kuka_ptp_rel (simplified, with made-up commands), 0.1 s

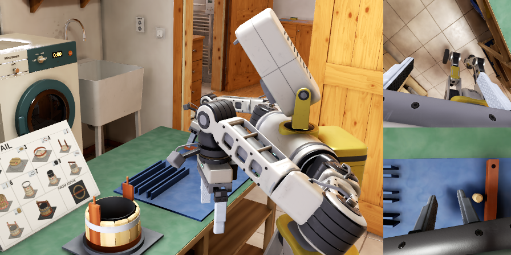R joints 107 122 -108 78 -93 64 -14, 185 -730 907, 32 -19 -93, -48 -88 1, 35. L joints 116 62 -82 118 -63 111 -118, 329 248 1151, 0 0 -100, 0 -100 0, 110. Torso joints 422. Base. Camera 537 1050 1638, -18 -92 -34, -98 19 2

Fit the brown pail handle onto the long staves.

R: PTP_REL {A1 2.01, A2 -1.80, A3 -1.75, A4 -7.27, A5 1.76, A6 -1.27, A7 -2.03}
L: PTP_REL {A1 0.11, A2 -0.04, A3 0.06, A4 -0.11, A5 0.11, A6 0.12, A7 -0.01}
SET_torso({t1 -1.0})
